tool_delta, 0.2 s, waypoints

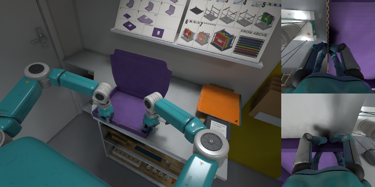R 87 662 449, 2 100 -2, -93 1 -36, 12, tips 0 -12 115, 14 0 116, 0 13 117, -13 0 117. L -154 657 495, -1 100 0, -36 -1 93, 0, tips 0 6 121, 7 0 123, 0 -7 122, -7 0 123. Base. Camera 678, 4 67 74, 100 -6 0

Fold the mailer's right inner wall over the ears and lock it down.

R501498507502501500488t500505497i482500488m500483488r517500488 L500500501500500500499t500472475i458500454m500537460r540499456 B500500500
